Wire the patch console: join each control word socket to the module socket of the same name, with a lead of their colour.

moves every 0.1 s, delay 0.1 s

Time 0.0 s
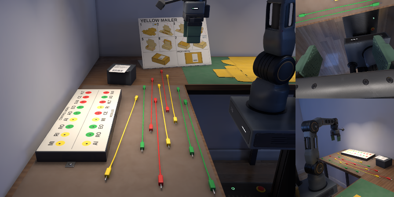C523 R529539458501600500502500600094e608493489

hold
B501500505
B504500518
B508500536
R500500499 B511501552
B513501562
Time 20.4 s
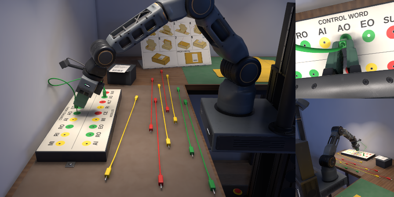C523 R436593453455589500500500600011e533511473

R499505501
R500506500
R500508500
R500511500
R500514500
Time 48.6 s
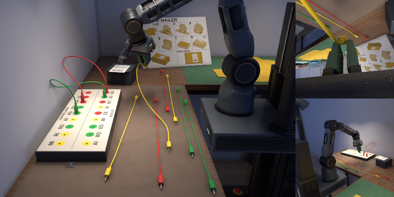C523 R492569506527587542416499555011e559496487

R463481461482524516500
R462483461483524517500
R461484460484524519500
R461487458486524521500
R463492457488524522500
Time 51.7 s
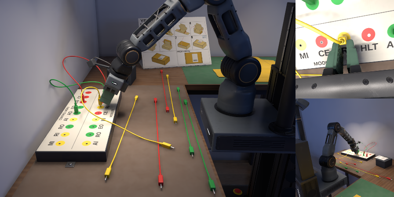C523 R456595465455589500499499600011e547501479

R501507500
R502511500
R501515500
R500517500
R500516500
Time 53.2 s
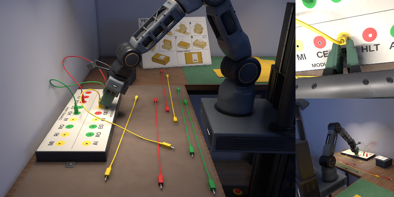C523 R456597465455589499499500600014e546502479

hold
hold
R504491501500500500507
R512475501
R517458500501501498500
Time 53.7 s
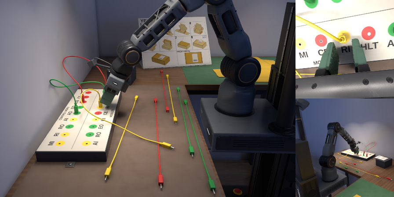C523 R458592465455589499499500600028e550499480

R518446500501503495500
R520447496499506487500
R524458487498510477500
R528474475497513470500
R533490466496514467500
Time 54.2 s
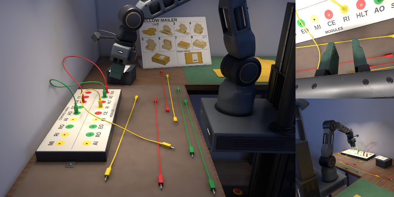C523 R469569461479598502511501599028e560496481

R535501462494514467500
R535508460492514467500
R533513460490514467500
R532517460488514468500
R531520461487515469500
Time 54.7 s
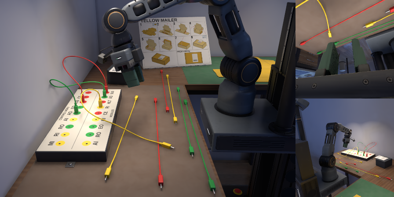C523 R489572438542589482539500592028e545503474

R529522462485515470500
R527524464483514472500
R526529464482514473500
R522532469486511479500
R516535476492506488500
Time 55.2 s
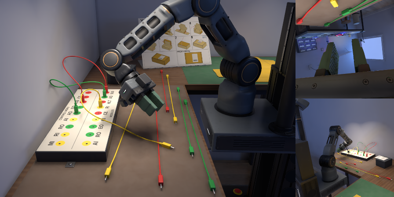C523 R504586418568550447561500579028e535511469

R510528486496503495500
R504513495
hold
hold
R504511497501495500491
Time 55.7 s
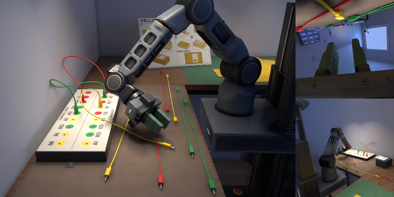C523 R506594415569545444563500577028e532515466

R507522494500491500500
R506525494500493500500
R503521498500496500500
R501511500500498500500
hold
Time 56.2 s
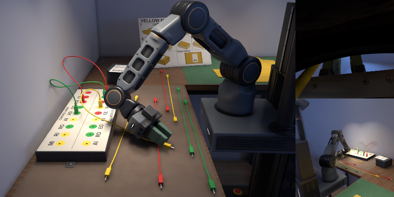C523 R509604413575545451555500584019e527521462

R500500500
R500500500500500500481
hold
hold
hold
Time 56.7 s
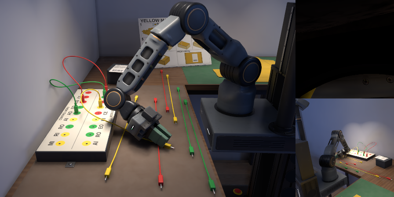C523 R509604413575545452554500584011e527522461

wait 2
R499483500500500501500
R496466500502499503500
R489459500507495512500
R480459499512491521500
R470465498514489526500
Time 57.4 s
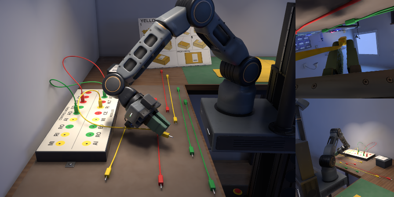C523 R506592413572554456552500586011e533515463

R462475496513489528500
R455486495512488530500
R452493494511488531500
R450499494510489531500
R448502495508488531500
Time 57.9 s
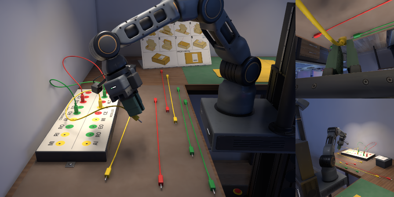C523 R482580410533594490529500596011e536515458

R447502497507488532500
R447501499506488533500
R447500503504488533500
R448502508502488531500
R451510516501491524500
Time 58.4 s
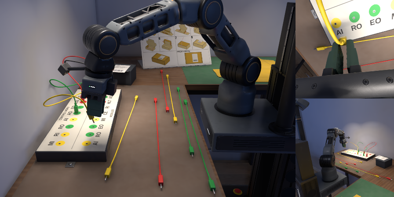C523 R453580410474596502507500600011e536516456

R457521520501494516500
R472529514500497508500
R488531506
R497520502
hold
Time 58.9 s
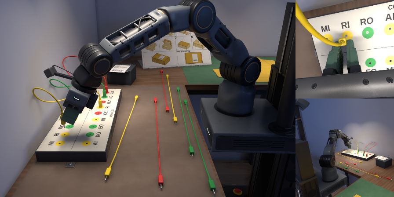C523 R437591417455589500500500600011e530521457

hold
hold
R502505501
R504508502
R501507502
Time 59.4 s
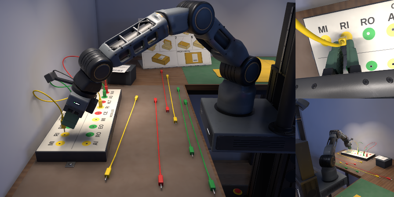C523 R437593417455589500500500600011e530521457

R497505500
R494504500
R494504500
hold
hold
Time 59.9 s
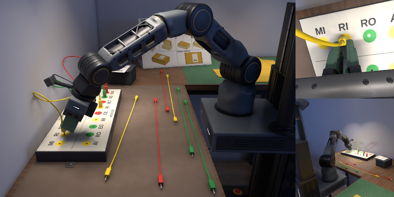C523 R436595417455589500500500600011e529523456

R499503500
R500505500
R501505500
hold
hold
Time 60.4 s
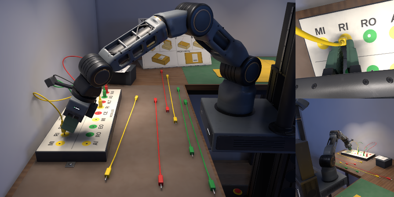C523 R436596417454589500500500600011e529522456

R501508501
R502513501
R501516501
R500518501
R500518500501500497500
